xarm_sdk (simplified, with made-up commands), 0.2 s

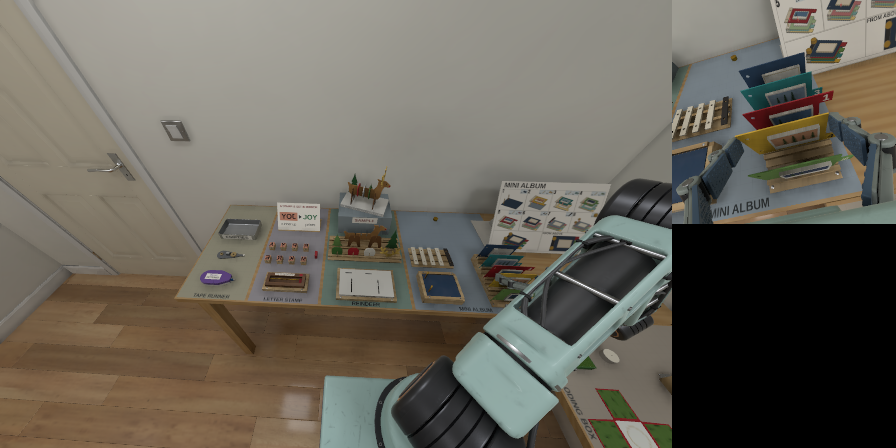R 436 -461 112, 75 0 -66, 0 -100 0, 119. Base. Camera 1 137 780, 71 3 -71, 5 -100 0
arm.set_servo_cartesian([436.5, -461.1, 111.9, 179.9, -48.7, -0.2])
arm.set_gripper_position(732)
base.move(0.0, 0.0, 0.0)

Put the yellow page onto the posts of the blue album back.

arm.set_servo_cartesian([440.7, -444.9, 154.9, 180.3, -43.7, -0.4])
arm.set_gripper_position(684)
base.move(0.0, 0.1, 0.0)
